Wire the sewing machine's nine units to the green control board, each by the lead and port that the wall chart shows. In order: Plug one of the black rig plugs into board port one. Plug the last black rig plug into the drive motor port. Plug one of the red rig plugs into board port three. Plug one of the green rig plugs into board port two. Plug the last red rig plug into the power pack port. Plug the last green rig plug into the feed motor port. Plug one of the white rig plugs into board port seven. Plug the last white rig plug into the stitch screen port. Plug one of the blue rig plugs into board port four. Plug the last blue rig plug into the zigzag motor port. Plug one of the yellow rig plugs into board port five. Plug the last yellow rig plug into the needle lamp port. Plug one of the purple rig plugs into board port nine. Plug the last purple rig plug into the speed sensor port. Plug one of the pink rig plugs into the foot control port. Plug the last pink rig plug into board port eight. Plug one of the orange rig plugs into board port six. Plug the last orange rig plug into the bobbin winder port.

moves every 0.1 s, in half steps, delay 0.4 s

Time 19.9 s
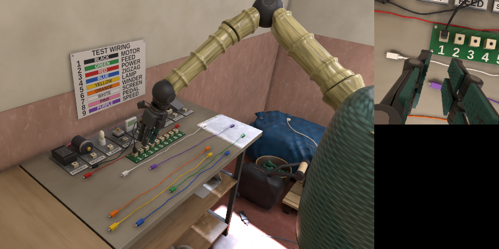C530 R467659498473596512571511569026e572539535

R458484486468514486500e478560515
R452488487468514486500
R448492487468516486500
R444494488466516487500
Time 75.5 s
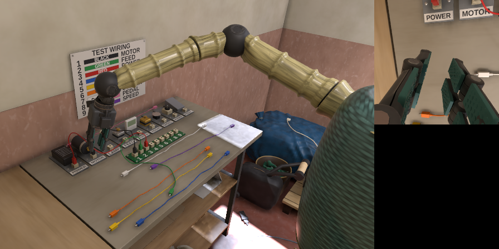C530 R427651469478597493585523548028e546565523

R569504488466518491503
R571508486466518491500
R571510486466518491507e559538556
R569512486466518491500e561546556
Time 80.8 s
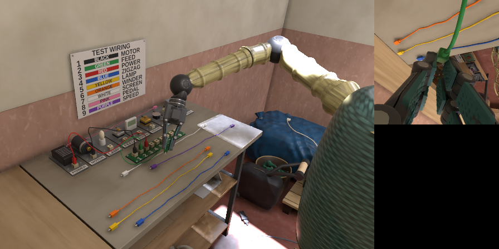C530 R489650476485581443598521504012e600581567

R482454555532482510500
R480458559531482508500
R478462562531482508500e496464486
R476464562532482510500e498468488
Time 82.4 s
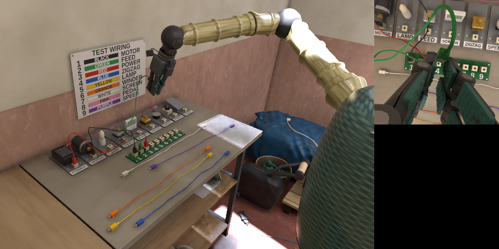C530 R470619530469593518571510570012e601553559

R442588488e435536483
R449592479502498502500e435538481
R452594477e439544482
R461598479e445548486
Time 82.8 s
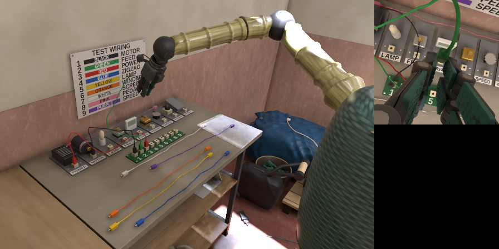C530 R457628538462587531563500578012e593554557

R469602484e452552489
R482596490e467544493
R495580495e477540497
R501556496e486530500
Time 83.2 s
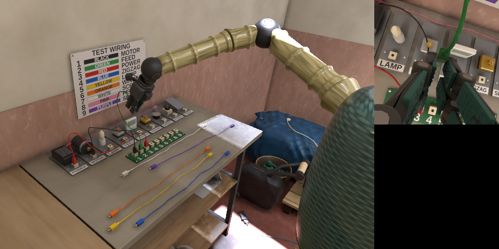C530 R446647534462587532562499578012e580562553

R501534496e494518501
R500514498
hold
hold
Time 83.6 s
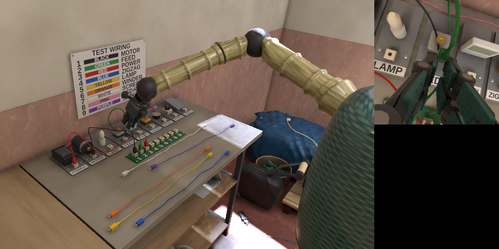C530 R443664533461587532562499578012e572572551

hold
hold
hold
hold
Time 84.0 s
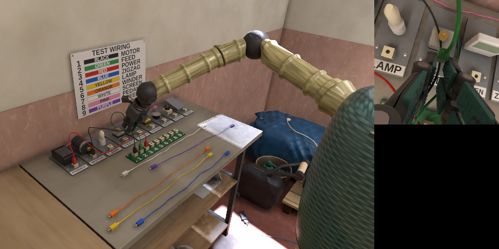C530 R443669533461587532562499578012e571574551

R497492494
R495486491
R490482483
R485486478
R480500475
R480516477
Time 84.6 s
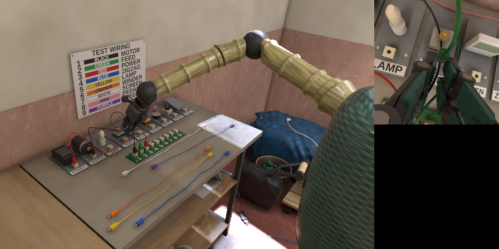C530 R443668532461587531562499578012e571574551

R488528486e483518492
R495532495500500502500e490524499
R500536498e494520501
R500538498e492520499
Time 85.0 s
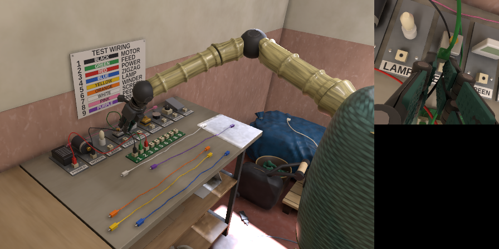C530 R440666528461587531562499578012e568572548

R502538498e492520499
R504536501e494522501
R510522513
R517512522
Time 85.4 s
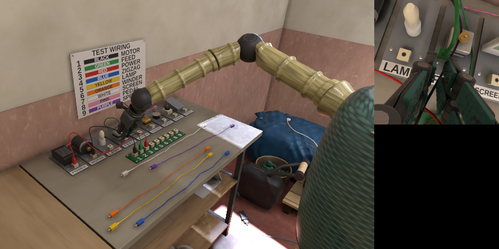C530 R438673527461586532562500578012e565576547

R521504523
R519502522
R512500516
R507500509
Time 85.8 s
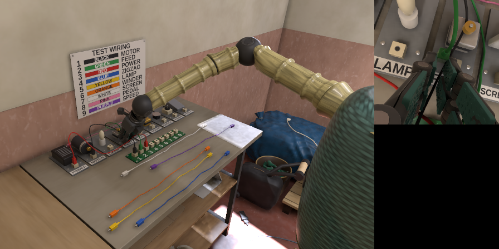C530 R439680528461586532562499578012e564580547

R503504504
R500510502
R500512500
R500512498
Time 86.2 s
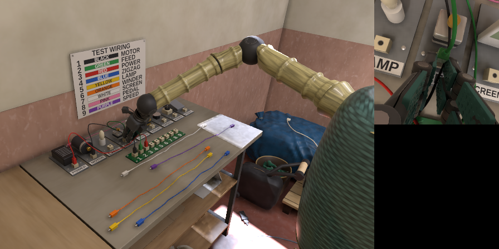C530 R443681532460586531562500578012e568580550

R500514498
R500516500e496514501
R500518500e498516502
R500520500
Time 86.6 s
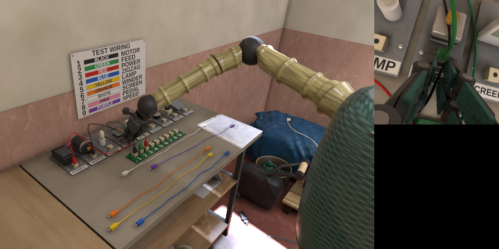C530 R443683533461586532562500578012e568580550

R500518500
hold
hold
R500506498
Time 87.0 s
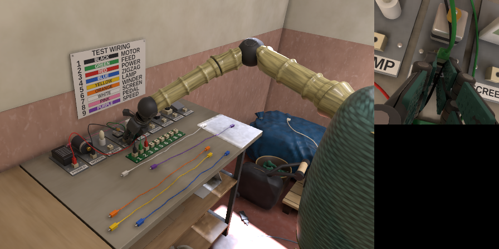C530 R443684533460586532562500578012e568582550

R500498498500500500500
R500496498
hold
hold
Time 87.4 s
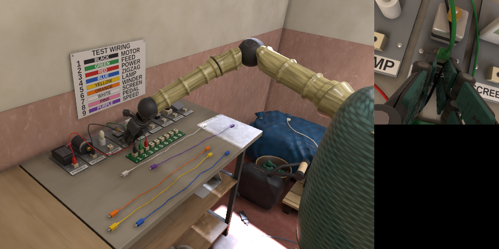C530 R443684533460586533562499578012e568582550

R500496498500500502510
R500496498500500502509
hold
hold
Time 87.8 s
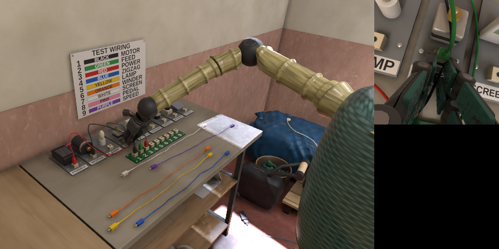C530 R443684533460586532562499578012e568581550

R504490497
R511470490
R520444483501498496500e519466505
R529420476503494490500e523450503
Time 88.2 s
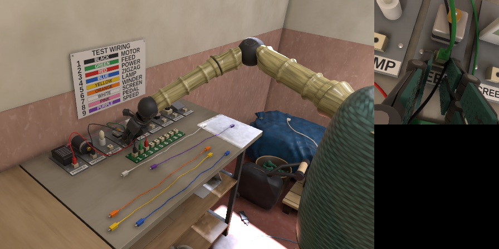C530 R443684533460585533562500578021e568581550

R531414473501488482504e520446499
R527420476503484475500e511450492
R528432484502480469503e505456489
R531442494503478467500e505462489
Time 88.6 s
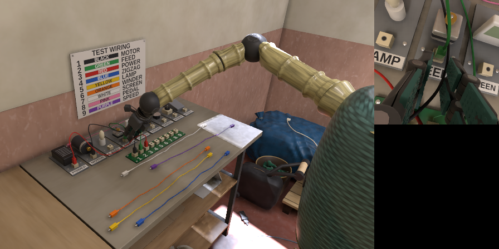C530 R446675530461586533561498579021e570577551

R537454505503478467500e507472495
R544464514503478467500
R550474523501480467500
R553480531503480467500
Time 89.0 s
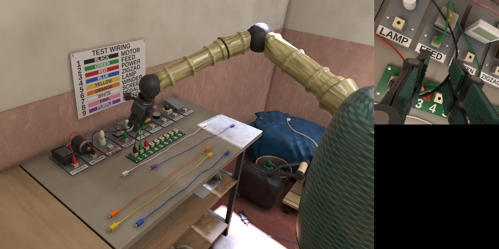C530 R453659526473592530549486586028e574566550

R556486537503478467500e517492508
R559488542503478467500e522496511
R561492546503480467500e520496509
R561492548504480469500e519492507
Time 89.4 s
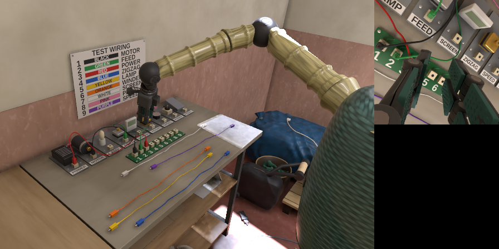C530 R463652530490595529530475592028e577561550

R561494546503478467500e517494508
R561496546503478467500e517494508
R561500548503478467500e515494506
R561502546503480467500e515496506
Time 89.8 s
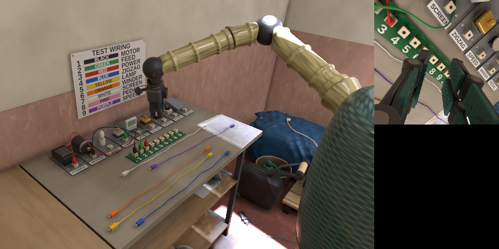C530 R476650539507595532509468594028e581559552

R561506546505480467504e513498506
R559508546505478467500e511502507
R559512546503478467505
R559516544504480469500
